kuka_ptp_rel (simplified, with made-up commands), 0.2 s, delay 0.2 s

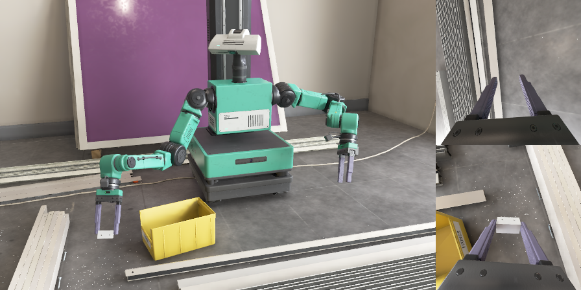R joints 25 26 37 72 18 -78 155, 465 -597 103, 50 -16 -85, -30 -95 0, 52. L joints -17 77 8 126 75 -62 120, 457 295 177, 39 -26 -88, -91 0 -41, 50. Torso joints 20. Camera 1699 -517 791, -92 23 -31, 25 97 -2

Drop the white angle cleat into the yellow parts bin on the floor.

R: PTP_REL {A1 -0.98, A2 -2.67, A3 -0.99, A4 10.47, A5 -0.45, A6 -8.75, A7 0.71}
R: GRIP(42.7)
L: PTP_REL {A1 0.03, A2 0.03, A3 -0.07, A4 -0.01, A5 -0.01, A6 0.03, A7 0.02}
